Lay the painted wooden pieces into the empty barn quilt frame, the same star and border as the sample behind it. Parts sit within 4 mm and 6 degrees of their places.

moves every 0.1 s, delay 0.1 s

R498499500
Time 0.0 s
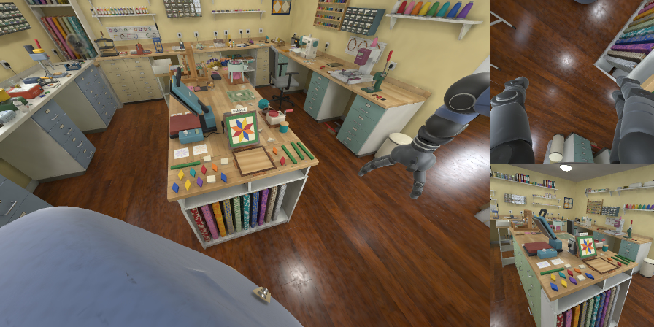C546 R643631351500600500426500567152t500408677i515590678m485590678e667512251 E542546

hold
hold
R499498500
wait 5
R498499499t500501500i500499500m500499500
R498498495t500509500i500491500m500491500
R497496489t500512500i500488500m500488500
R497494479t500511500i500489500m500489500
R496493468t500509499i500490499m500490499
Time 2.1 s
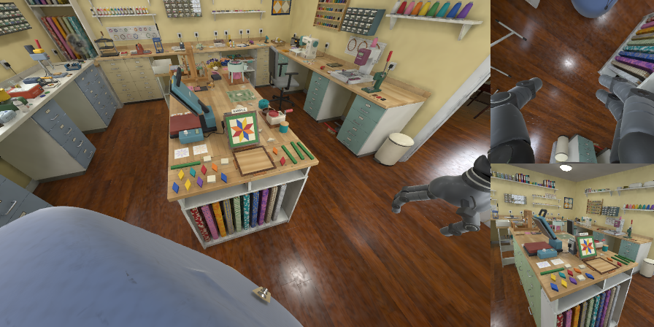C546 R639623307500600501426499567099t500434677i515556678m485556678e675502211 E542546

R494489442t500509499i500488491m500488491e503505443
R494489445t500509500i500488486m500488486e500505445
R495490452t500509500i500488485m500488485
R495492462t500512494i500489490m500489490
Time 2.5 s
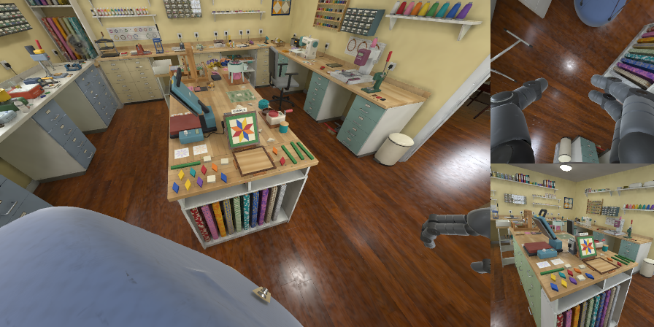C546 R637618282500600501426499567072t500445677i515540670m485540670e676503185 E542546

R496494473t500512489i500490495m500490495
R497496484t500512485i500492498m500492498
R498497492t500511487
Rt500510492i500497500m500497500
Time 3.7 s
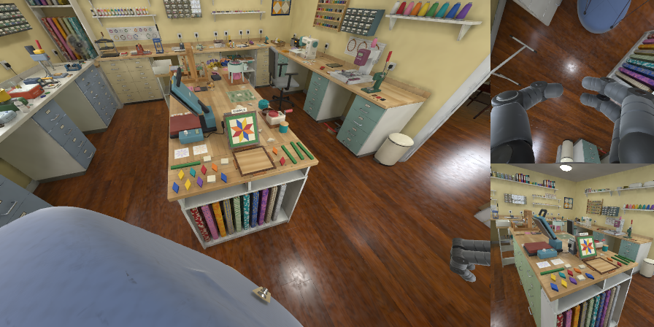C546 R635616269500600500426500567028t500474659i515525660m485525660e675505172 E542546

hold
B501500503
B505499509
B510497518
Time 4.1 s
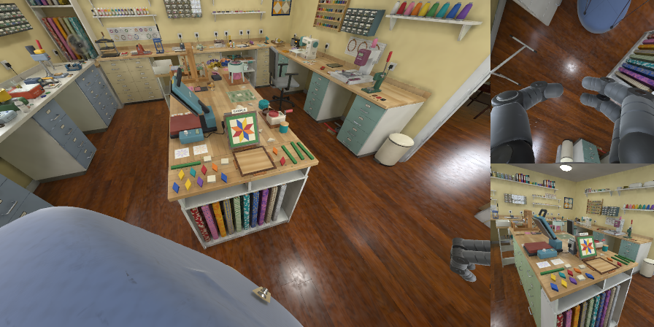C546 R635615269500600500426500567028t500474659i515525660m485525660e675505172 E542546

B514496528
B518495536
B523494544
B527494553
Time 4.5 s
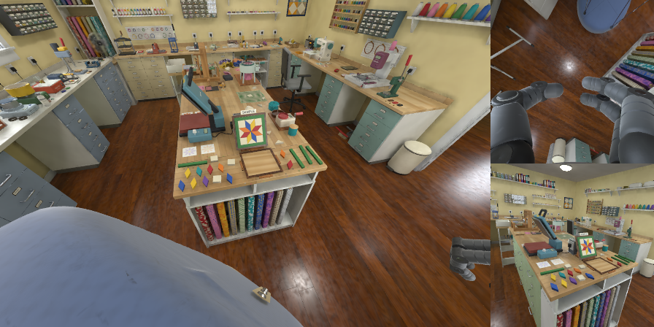C546 R636615269500600500426500567028t500474659i515525660m485525660e677505177 E542546

B530493559
B533492565
B536492571
B538492574
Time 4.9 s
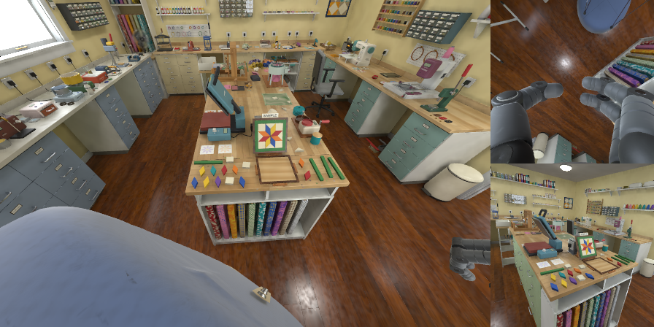C546 R635615269500600500426500567028t500474659i515525660m485525660e675505173 E542546

B540491578
B541491579
B542492581
B541492580
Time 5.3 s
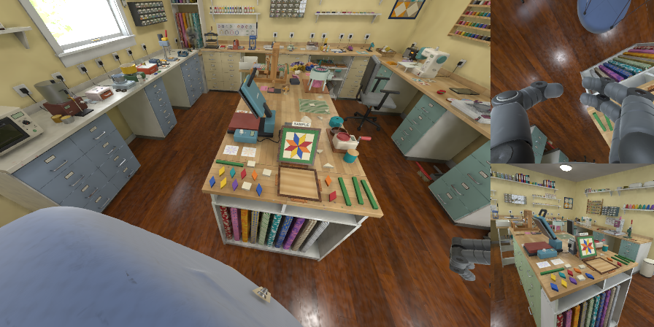C546 R635615269500600500426500567028t500474659i515525660m485525660e675505173 E542546

B539491577
B539491576
B537492572
B534493567
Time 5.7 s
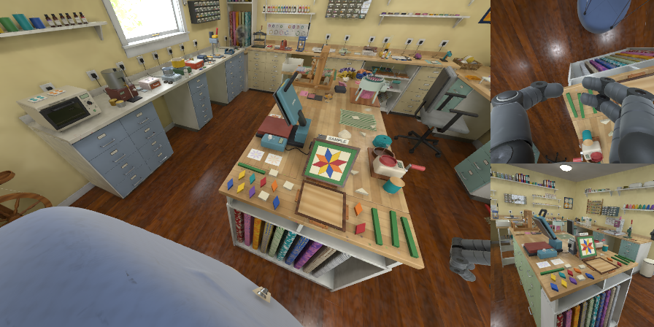C546 R635615269500600500426500567028t500474659i515525660m485525660e674505172 E542546

B531493561
B528493555
B524494547
B520495539
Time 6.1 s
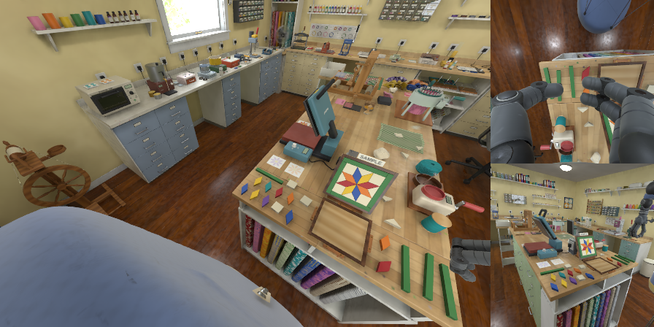C546 R635615268500600500426500567028t500474659i515525660m485525660e674505172 E542546

B516496531
B511497522
B507499513
hold
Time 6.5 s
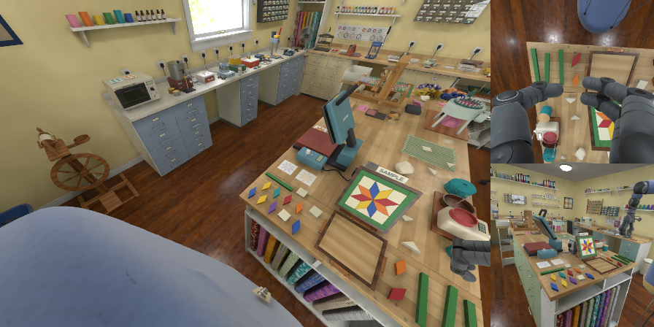C546 R635615268500600500426500567028t500474659i515525660m485525660e675505173 E542546

hold
hold
hold
hold
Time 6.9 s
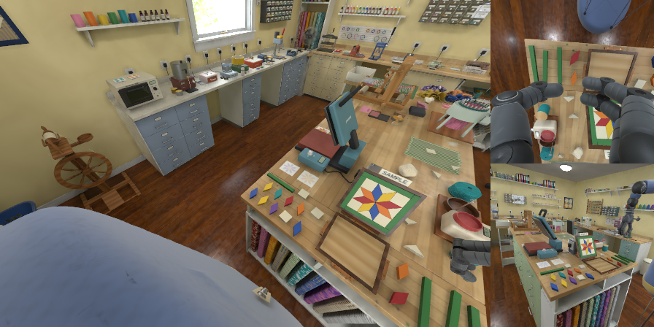C546 R635615268500600500426500567028t500474659i515525660m485525660e675505172 E542546

hold
hold
hold
E495501
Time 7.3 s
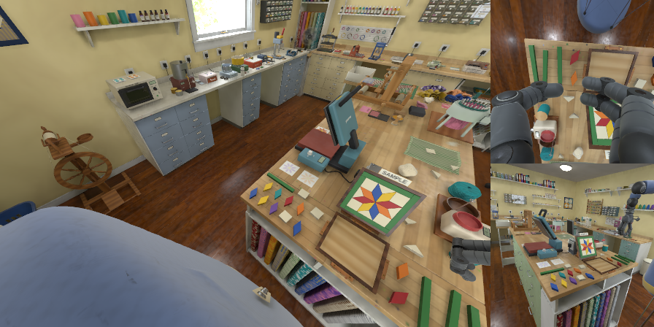C546 R635615269500600500426500567028t500474659i515525660m485525660e675505172 E542546

E476503
E445507
E410511
E383514
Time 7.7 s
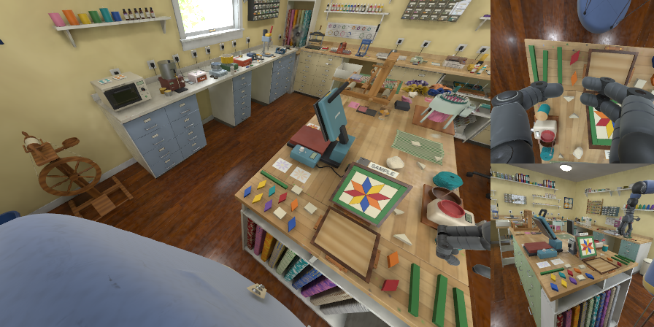C546 R633615276500600500422500563028t500474659i515525660m485525660e678505182 E539546

E367516
E367516
E382515
E410512
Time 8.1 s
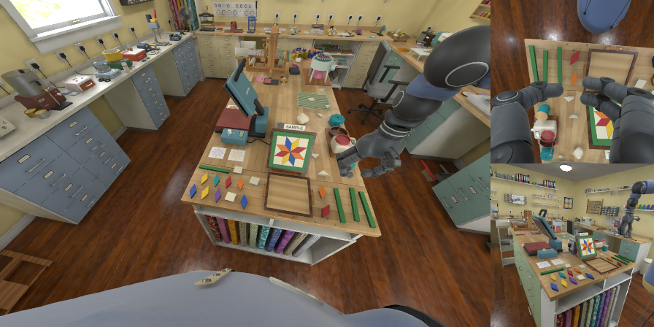C550 R587614342500600500401500510028t500474659i515525660m485525660e676504287 E506550

E446507
hold
hold
hold
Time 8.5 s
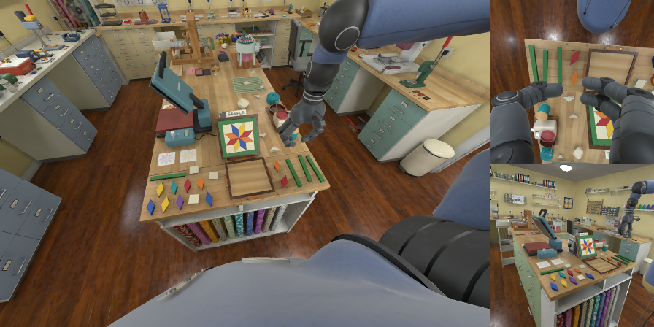C553 R550613363500600500402500480028t500474659i515525660m485525660e652503337 E489552

hold
hold
hold
R494499498
R488500497
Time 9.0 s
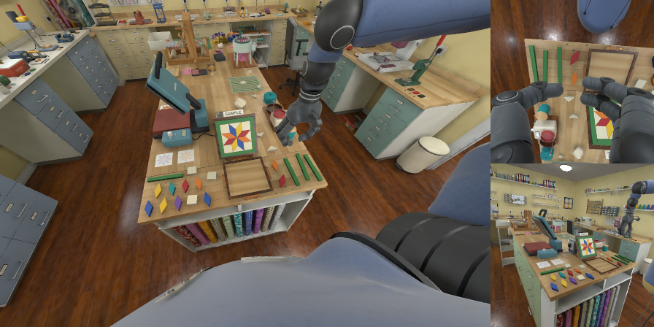C553 R548613364500600500402500478028t500474659i515525660m485525660e650503340 E488552

R478501495
R469501494
R458502492e464489525
R449503491e455487529
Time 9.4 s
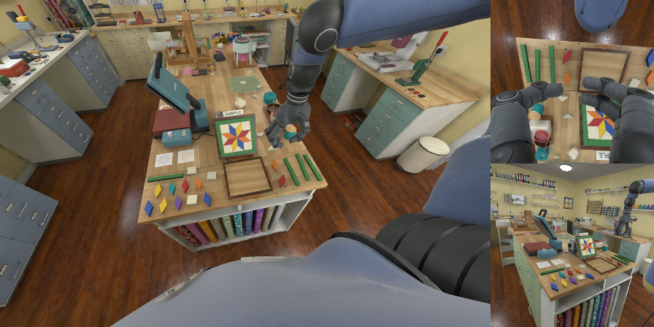C553 R537614362500600500402500479028t500474659i515525660m485525660e641501347 E488552

R446503490e451490529
R448503490e452494526
R455502491e459497521
R465501492500501501500e469499515
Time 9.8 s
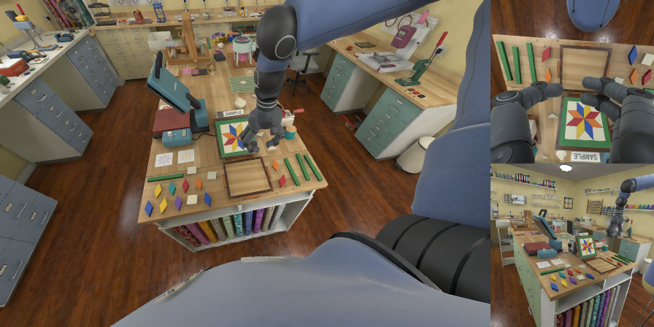C553 R517616359501600500402501478028t500474659i515525660m485525660e618494360 E488552

R476500494
R486500496
R493499498
hold
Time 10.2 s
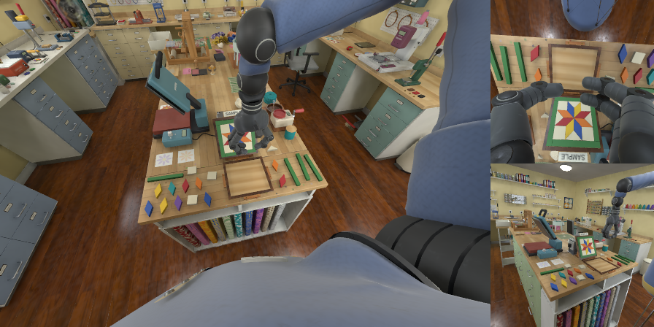C553 R505617357500600500402500479028t500474659i515525660m485525660e606493365 E488552

R499499498
hold
R500500499
R506502500
R514506502
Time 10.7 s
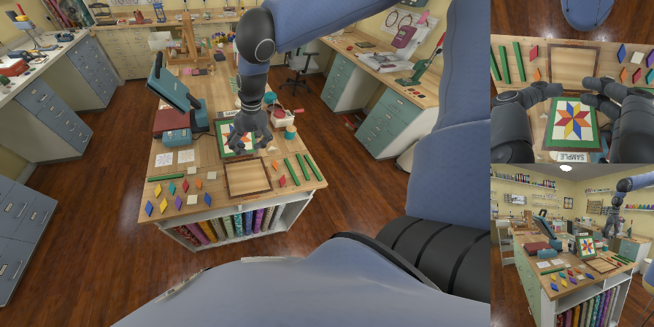C553 R505617357500600500402500479028t500474659i515525660m485525660e606493366 E488552

R527514505500499500500
R539521508e541521489
R547525510e548524484
R551526511e552528481
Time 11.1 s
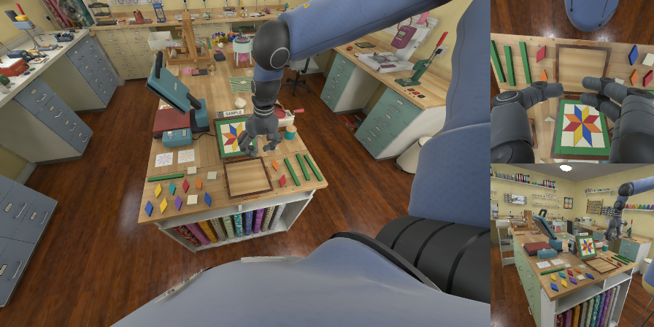C553 R517623359500600499402500478028t500474659i515525660m485525660e618499363 E488552

R552527511501499499500e551530479
R552527511e551529475
R551527511e549530472
R551527512501499499500e547530470
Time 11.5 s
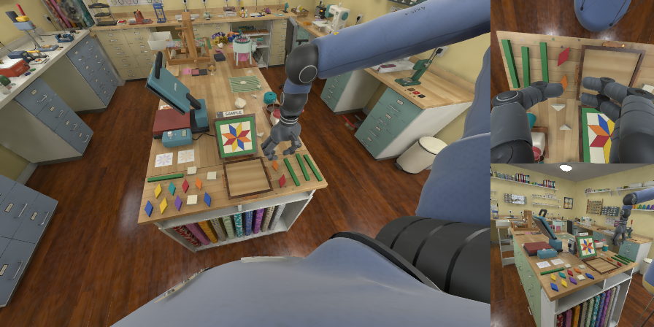C553 R540636365500600499403499477028t500474659i515525660m485525660e639512353 E488552

R552527512e544529468
R553527512e541528466
R552527511501499499500e538527465
R551527511e535527465
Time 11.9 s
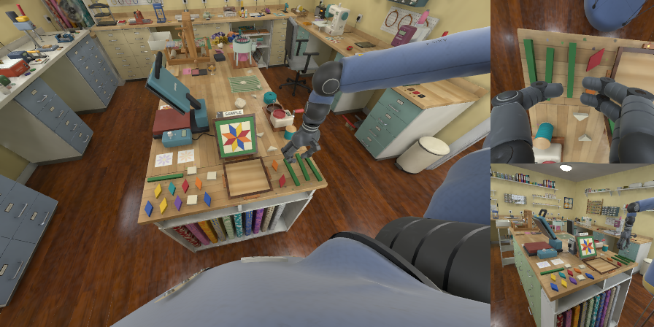C553 R563649371500600500403499477028t500474659i515525660m485525660e658524339 E488552

R548527511e530524468
R543526510
R530523507501499499500e515521482
R517519504e511520488
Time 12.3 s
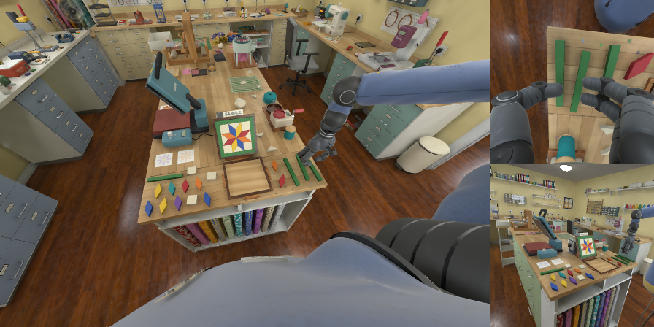C553 R585662376500600500403500476028t500474659i515525660m485525660e670535326 E488552

R507512502e507517493
R501506500e503511497
R499502499e503506497
hold
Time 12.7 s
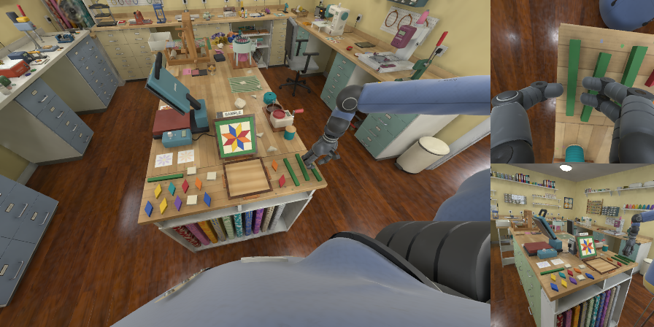C553 R590669377500600500403500475028t500474659i515525660m485525660e673541323 E488552

hold
hold
hold
R498498500
hold
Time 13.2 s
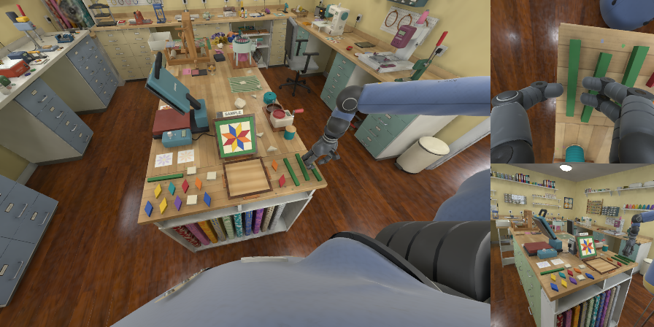C553 R590669377500600500403500475028t500474659i515525660m485525660e673542323 E488552

hold
hold
R500503498t500504500i500496500m500496500
R500509497
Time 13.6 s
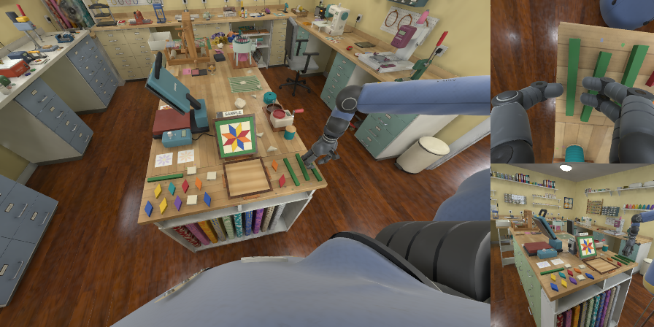C553 R590669377500600500403500475028t500474659i515525660m485525660e673542323 E488552

R499513497i500496500m500496500e502510499
R499514497t500501499i500498499m500498499e501515499
R500511497500501500500t500501500i500499500m500499500
R500505498t500500499i500498499m500498499
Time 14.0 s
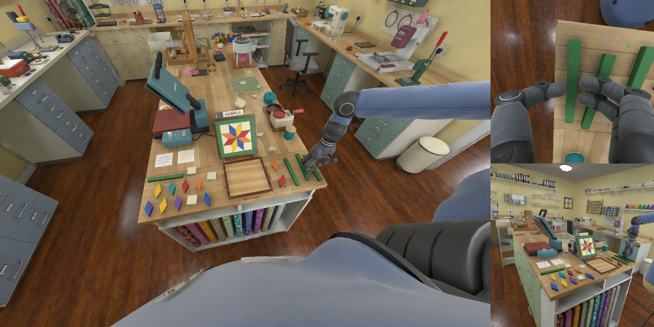C553 R590673376500600500403500475021t500478659i515521660m485521660e673545324 E488552

R499501499500500500500t500500501i500500501m500500501
hold
Ri500501500m500501500
hold
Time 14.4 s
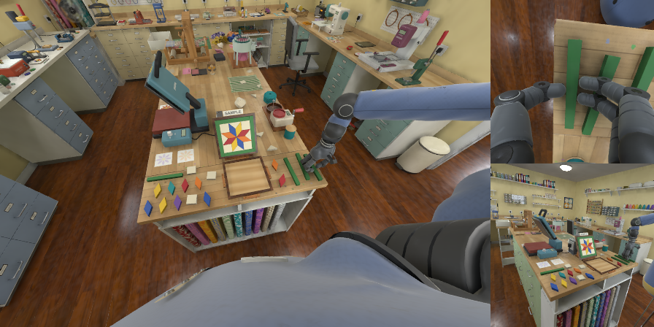C553 R590675376500600500403500475020t500478659i515520660m485520660e673545324 E488552

Rt500504500i500495500m500495500
Rt500506499i500495500m500495500
Ri500495500m500495500
Rt500499500i500498500m500498500
Rt500500499i500499499m500499499
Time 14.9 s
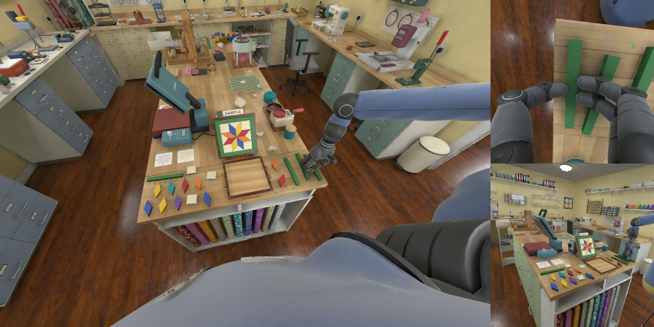C553 R590675376500600500403500475013t500481659i515517660m485517660e673545324 E488552

Rt500502498i500498498m500498498
Ri500498499m500498499
R499495499t500503499
R499491498
R499485498
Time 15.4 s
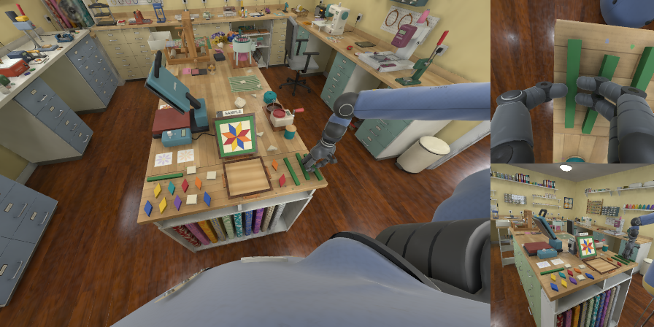C553 R590674376500600500403500475012t500481658i515516660m485516660e673545324 E488552

R496481499500498500500i500497499m500497499
R486482500500493500500
R474485500500488500500
R458490502500481500500
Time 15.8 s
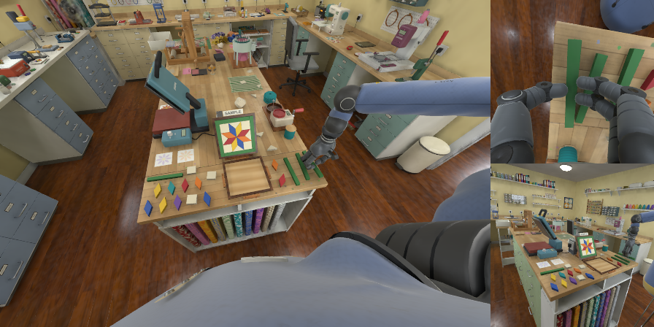C553 R586667376500600500405500468012t500481659i515516660m485516660e672543324 E488552

R445496502500474500500e465489545
R438499502500471500500e456489551
R437500502500470500500e453493549
R438500501500470501500e452497544
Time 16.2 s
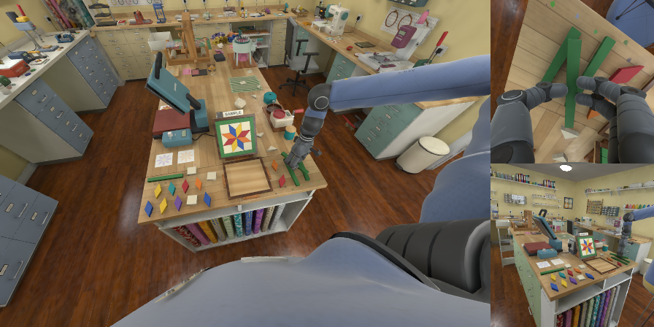C553 R562667378501600500425500434012t500481659i515516660m485516660e657540343 E488552

R438499501500470501500e451497541
R437499502500469501500e446496540
R437500501500469501500e446497536
R437499501500470501500e446498532
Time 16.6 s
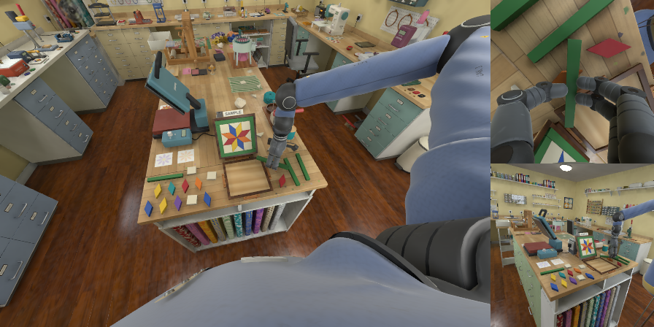C553 R535668379500600500464500407012t500481659i515516660m485516660e633536364 E488552

R438499502500471501500e444498529
R442499502501473501500e447498524
R449500501501475501500
R463499500500482501500
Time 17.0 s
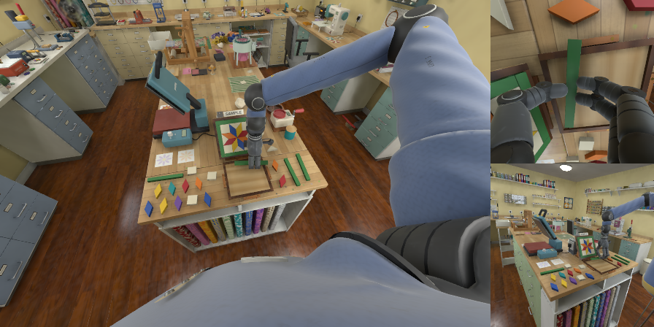C553 R509668380500600500507500400012t500481659i515516660m485516660e607534377 E488552

R477498500500489501500
R489498499
R497498499501499500500
hold
